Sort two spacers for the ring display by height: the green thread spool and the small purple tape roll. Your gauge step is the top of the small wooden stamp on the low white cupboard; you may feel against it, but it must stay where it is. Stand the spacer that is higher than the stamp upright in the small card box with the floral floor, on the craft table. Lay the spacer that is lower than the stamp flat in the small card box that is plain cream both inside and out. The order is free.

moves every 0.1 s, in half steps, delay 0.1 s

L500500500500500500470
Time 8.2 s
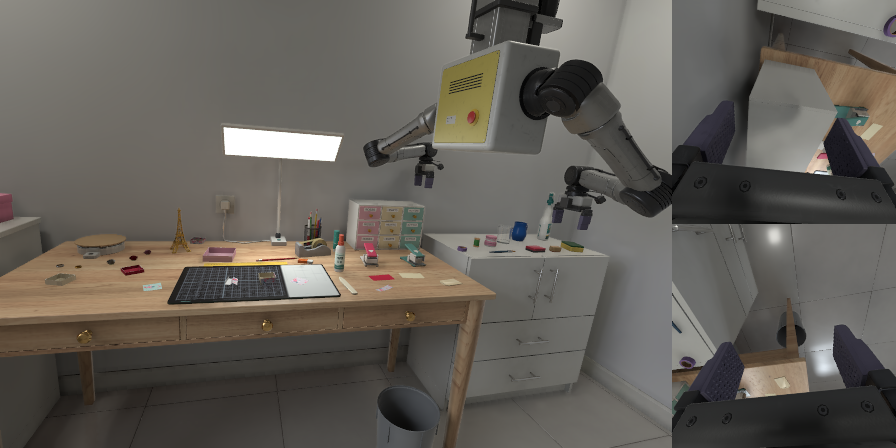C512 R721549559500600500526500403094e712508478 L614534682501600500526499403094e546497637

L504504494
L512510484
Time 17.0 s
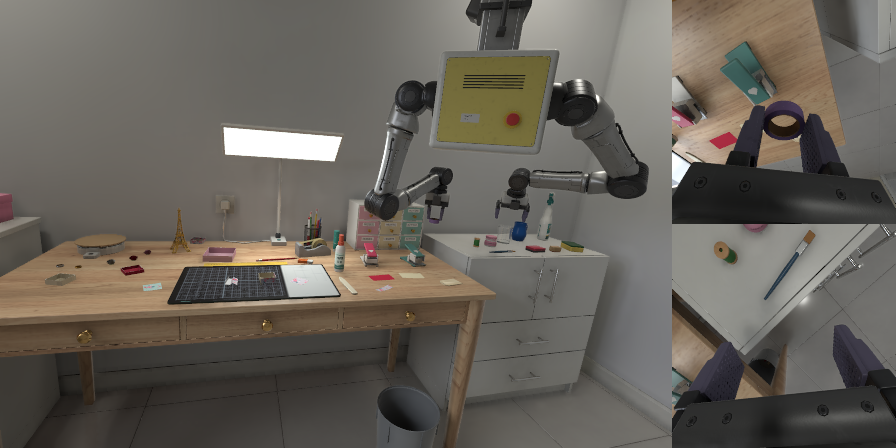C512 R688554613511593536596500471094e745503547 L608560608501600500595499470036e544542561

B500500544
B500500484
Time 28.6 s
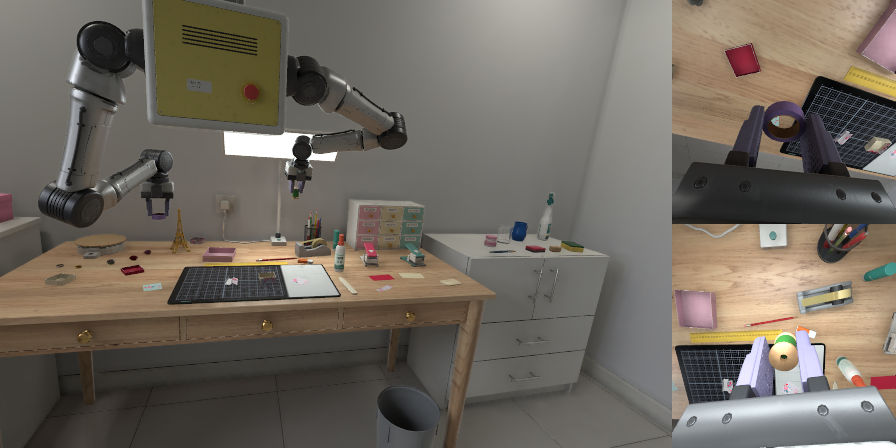C512 R459539589485592535592500539027e544476563 L350561537500600500592500539041e337540461

B509557528
B509553526
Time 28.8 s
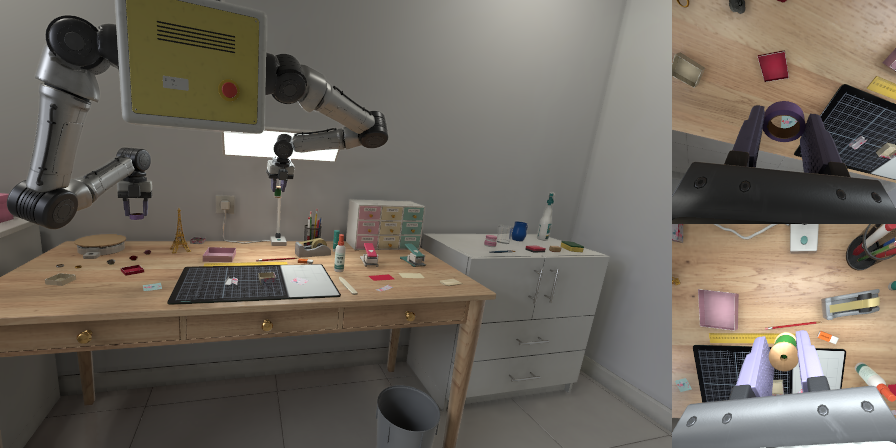C512 R438539588483592534590500543027e521476566 L331561530500600500590500544041e320540451

B510549525
B510544523
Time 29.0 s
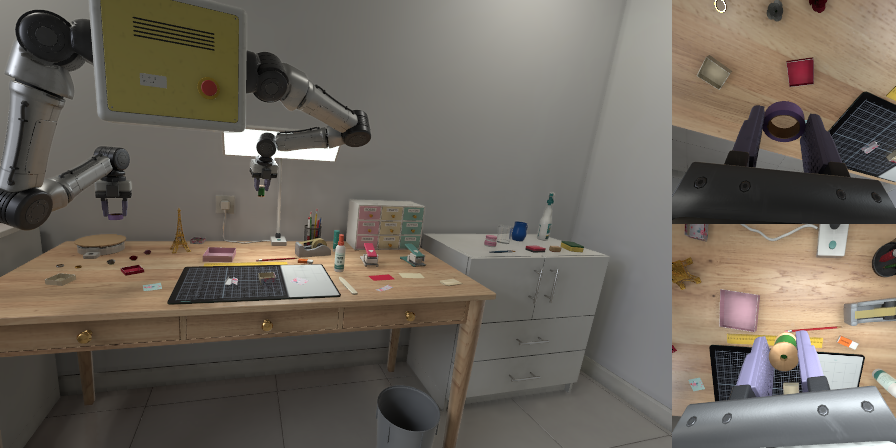C512 R423539586482592534588500547027e507476568 L319561524500600500588500547041e311540445

B510540521
B510536519
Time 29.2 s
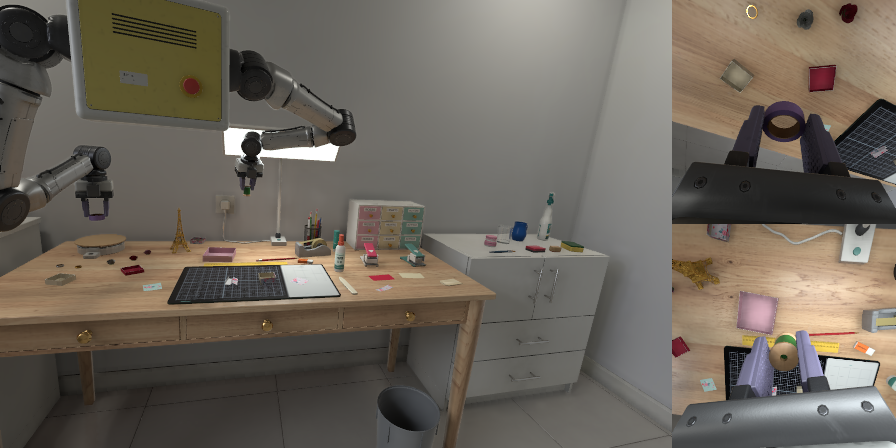C512 R410538585481592533587500550027e496476569 L308561520500600500587500550041e303540440

B509533517
B508528515
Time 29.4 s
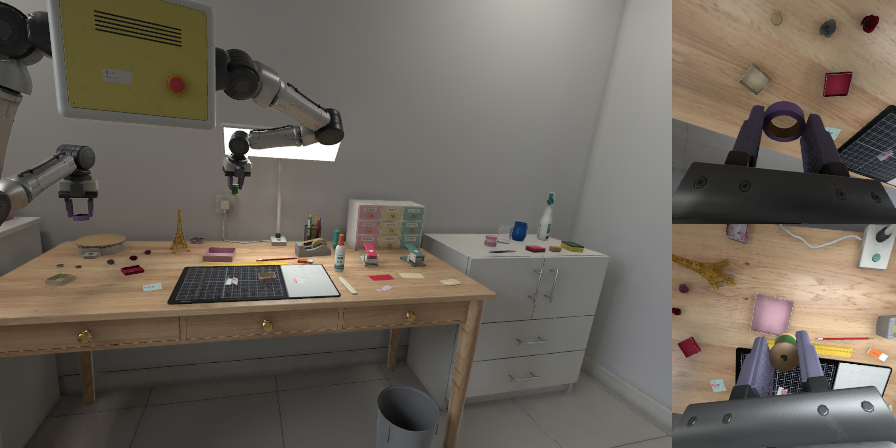C512 R400539583480592533585500552027e486476570 L300561516500600500585500552041e297540436

B507524513
B506519510
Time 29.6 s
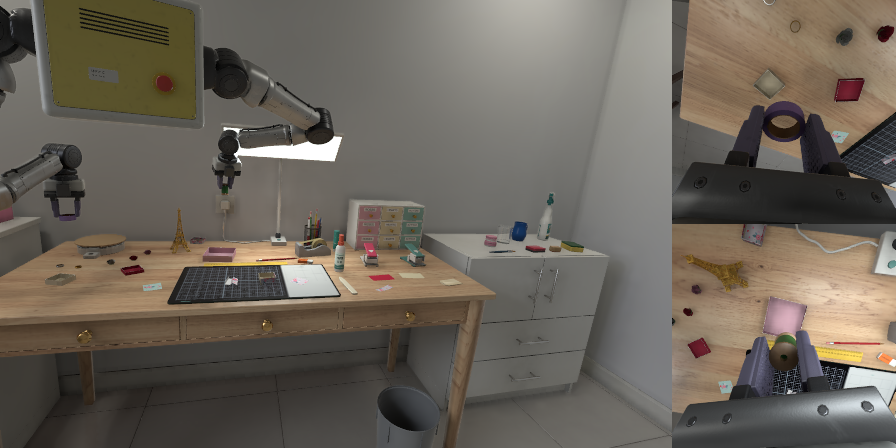C512 R393539582480592532585500553027e482476570 L294561513500600500585500553041e295540435

B505515508
B503510506
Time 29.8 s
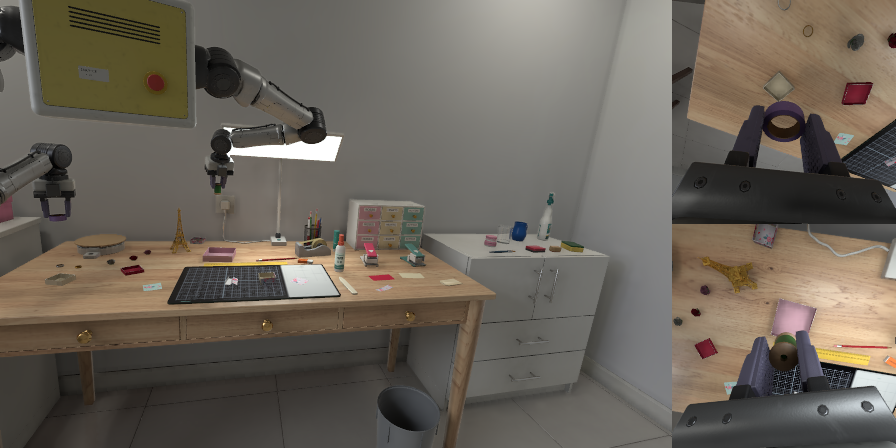C512 R386539581479592532584500555027e474476571 L288561510500600500584500555041e290540432

B502506503
hold
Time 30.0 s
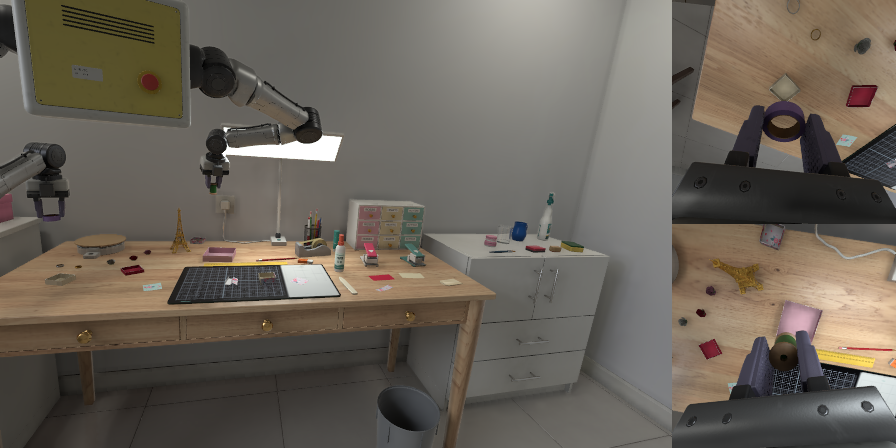C512 R383539581479592532583500555027e472476571 L286561509500600500583500556041e288540431

hold
hold
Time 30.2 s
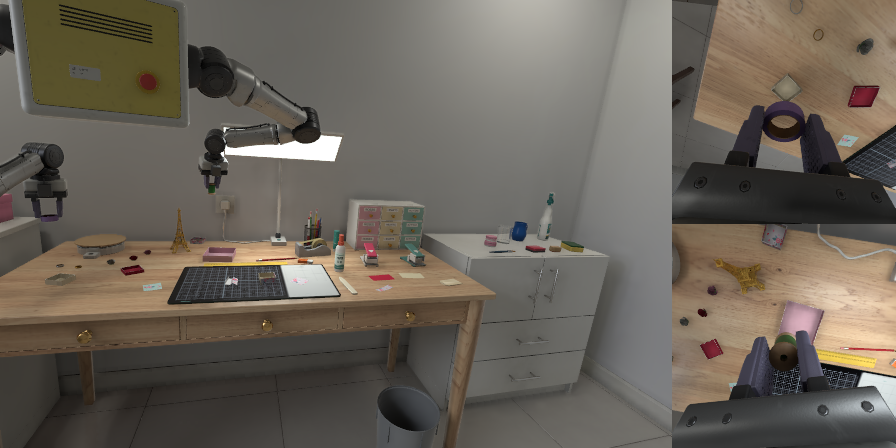C512 R383538581479592532583500555027e472476571 L286561509500600500583500555041e288540431

hold
hold
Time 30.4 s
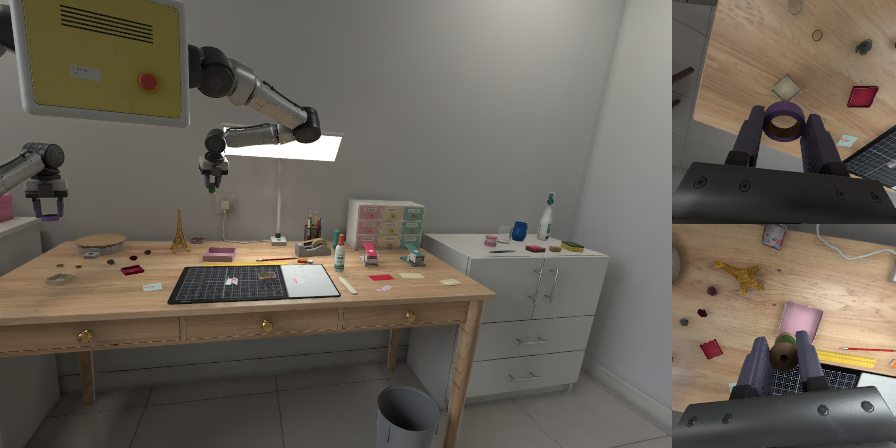C512 R384539581479592532583500555027e472476571 L286561509500600500583500555041e288540431

R498510504 L506508496
R498526508 L516520488
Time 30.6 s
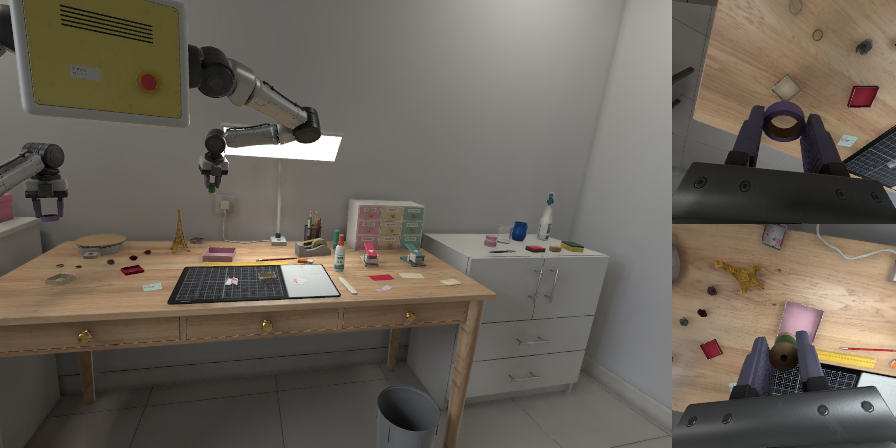C512 R383539581479592532583500555027e472476571 L286561509500600500583500555041e288540431

R494552514 L531542477
R489572520500498500500 L541560469
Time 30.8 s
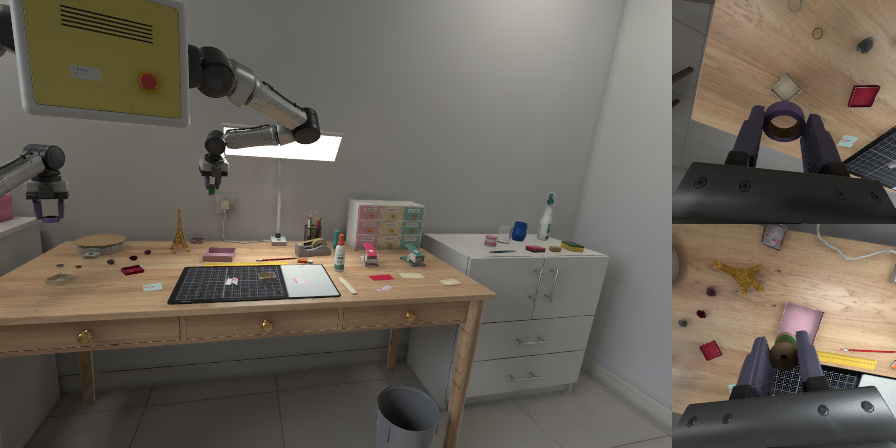C512 R383541582479592532583500555027e472477571 L287562508500600500583500555041e289540429

R485588526 L545578465500500502500
R483594531500498500500 L543588467
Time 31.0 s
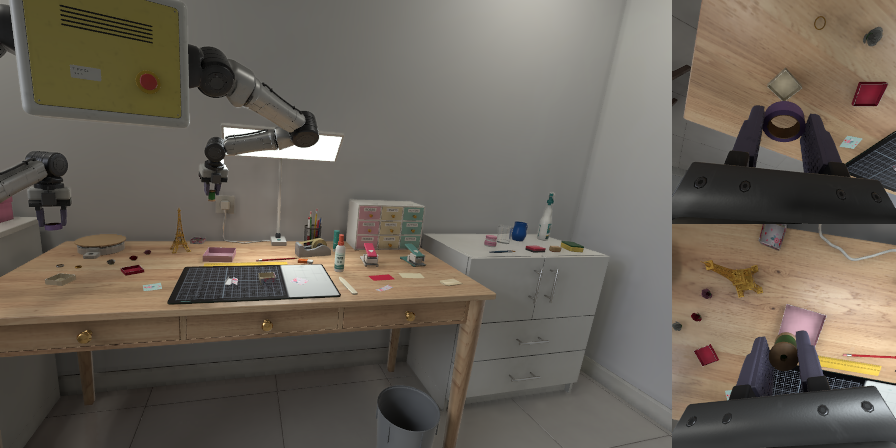C512 R382550584479593531583500556027e469483571 L293570504500600500583500556041e294540423

R477594539500498500500 L531592475
R471590547500498500500 L518586485
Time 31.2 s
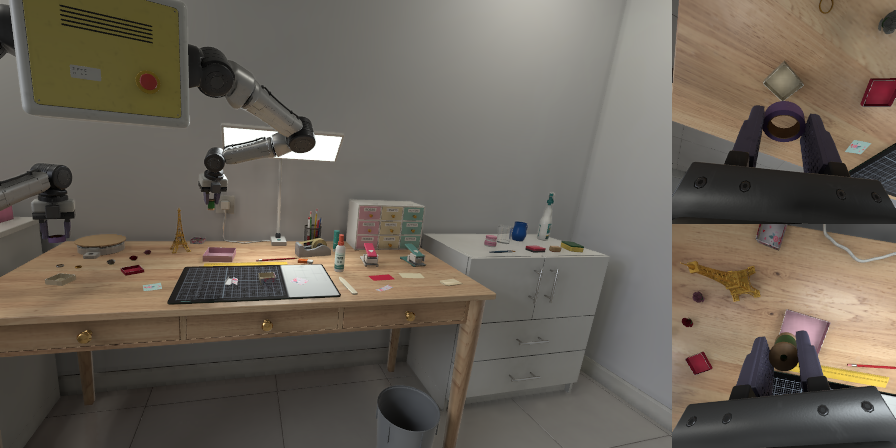C512 R380560588479593531582500557027e465489571 L297580501499600500583501556041e297540419

R462584555500498500500e444546512 L508564494
R456576561500498500500 L502540500
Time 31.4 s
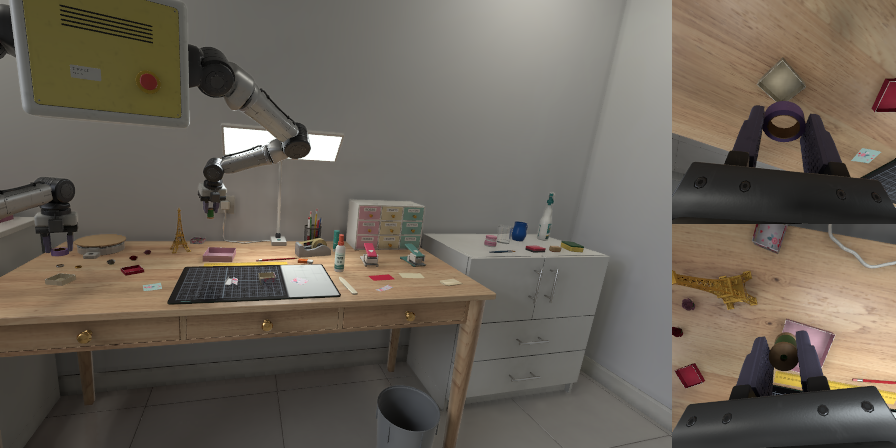C512 R377569593479593531582500557027e459494572 L298588500499600500583501556041e298540418

R450564571 L500518502
R446556572500498500500
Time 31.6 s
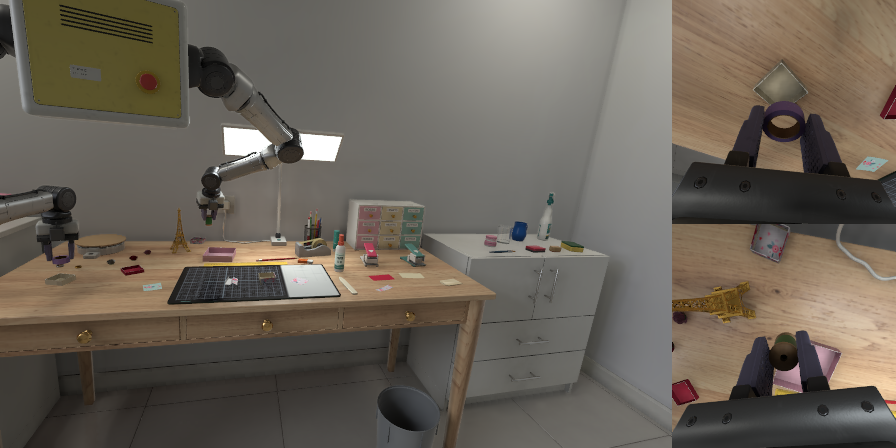C512 R372577599478593531582500558027e452498574 L299592500499600500583500556041e299540418

R442544576 L500500500
R438536578500498500500
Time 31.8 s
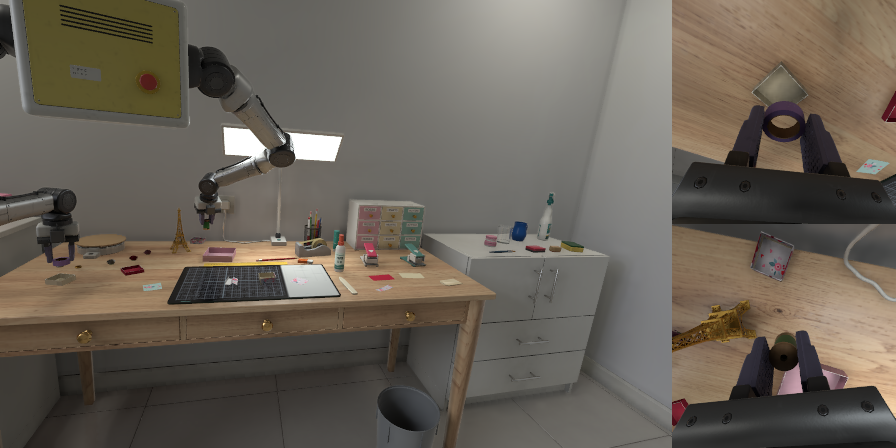C512 R366583607478593530581500558027e444502575 L299592500499600500583500556041e299540418

R440526574
R446520566500498500500e419510518
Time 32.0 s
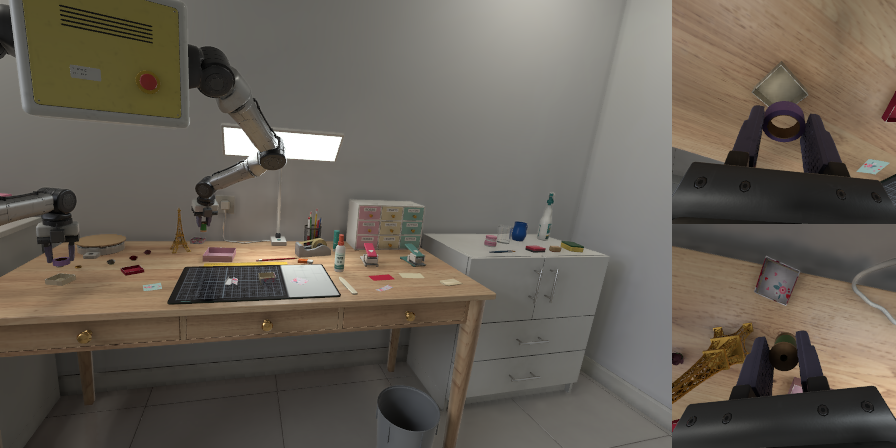C512 R360586615478593530581500559027e435504577 L299592500499600500583500556041e299540418

R460514549
R475506531
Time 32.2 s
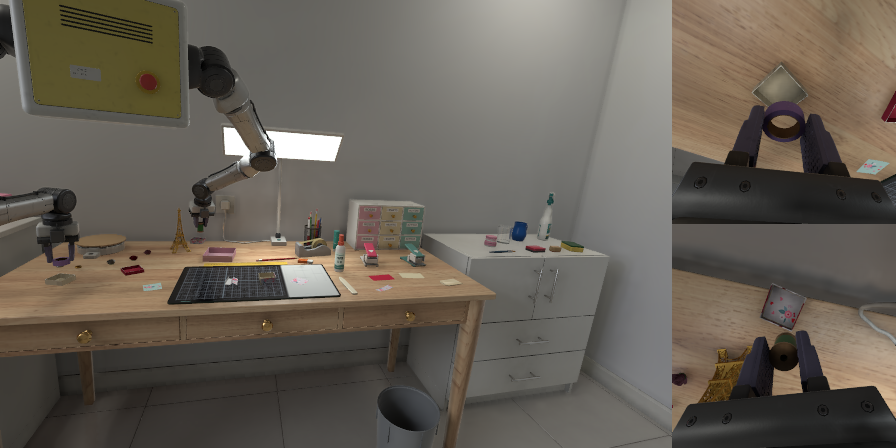C512 R355588621478593530580500559027e428505578 L299592500499600500583500556041e299540418

R490504514
hold
